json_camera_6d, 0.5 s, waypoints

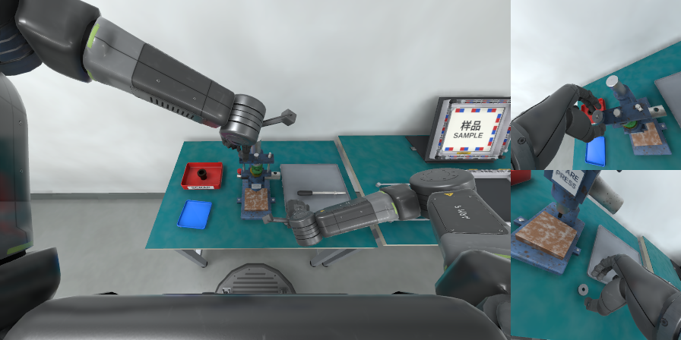R 134 187 665, 0 61 79, 17 -78 60, 44, tips 15 17 124, 24 76 126, 6 76 125, -10 40 66, -21 39 59. L -38 -52 523, 0 60 80, 29 76 -58, 30, tips 15 -25 125, 23 -69 126, 7 -69 126, -10 -40 66, -21 -39 59. Base. Head 0 52. Camera 1443, 0 -61 -79
{"right": {"position": [0.134, 0.187, 0.665], "rotation": [-0.986, -0.134, 0.100, 0.167, -0.782, 0.601], "gripper": 0.044, "thumb": [0.015, 0.017, 0.124], "index": [0.024, 0.076, 0.126], "middle": [0.006, 0.076, 0.125], "ring": [-0.010, 0.040, 0.066], "little": [-0.021, 0.039, 0.059]}, "left": {"position": [-0.038, -0.052, 0.523], "rotation": [0.956, -0.234, 0.175, 0.293, 0.761, -0.578], "gripper": 0.030, "thumb": [0.015, -0.025, 0.125], "index": [0.023, -0.069, 0.126], "middle": [0.007, -0.069, 0.126], "ring": [-0.010, -0.040, 0.066], "little": [-0.021, -0.039, 0.059]}, "base": [0.000, 0.000, 0.000], "head": [-0.001, 0.908]}

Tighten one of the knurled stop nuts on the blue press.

{"right": {"position": [0.134, 0.186, 0.666], "rotation": [-0.986, -0.133, 0.101, 0.167, -0.782, 0.601], "gripper": 0.044, "thumb": [0.015, 0.017, 0.124], "index": [0.024, 0.076, 0.126], "middle": [0.006, 0.076, 0.125], "ring": [-0.010, 0.040, 0.066], "little": [-0.021, 0.039, 0.059]}, "left": {"position": [-0.037, -0.052, 0.524], "rotation": [0.104, -0.783, 0.613, 0.995, 0.085, -0.060], "gripper": 0.030, "thumb": [0.015, -0.025, 0.125], "index": [0.023, -0.069, 0.126], "middle": [0.006, -0.069, 0.126], "ring": [-0.010, -0.040, 0.066], "little": [-0.021, -0.039, 0.059]}, "base": [0.000, 0.000, 0.000], "head": [-0.002, 0.908]}
